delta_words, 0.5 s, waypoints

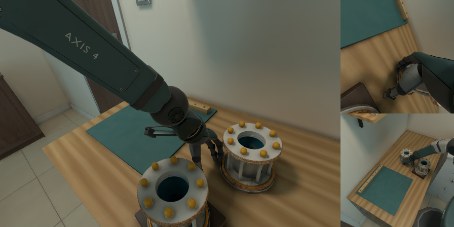R 56 393 300, 13 93 -35, 59 21 78, 80, tips 15 0 125, 21 94 126, 5 94 125. Base. Camera 425, -7 57 82, 99 13 0

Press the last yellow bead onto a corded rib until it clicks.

R left 13 up 8 away 12 ccw 1t500500500i500500500m500501500 B501500500
